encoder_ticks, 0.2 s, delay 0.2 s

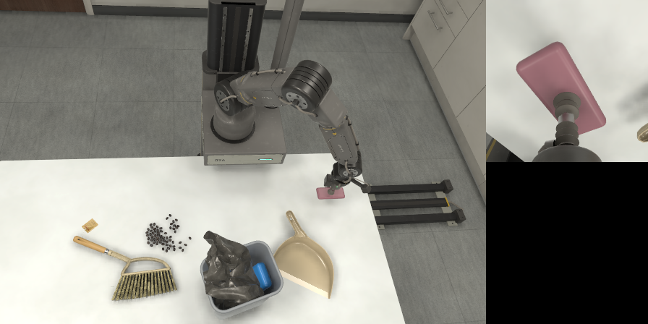R joints -32 38 25 117 -31 31 5, 305 336 91, 0 0 -100, 97 -26 0, 0. Torso joints 494. Camera 887 -152 1266, -52 13 -85, 9 99 10
1682,2484,2335,3380,1695,2403,2102,0,494

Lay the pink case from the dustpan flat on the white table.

1528,2546,2285,3366,1666,2348,2239,0,494
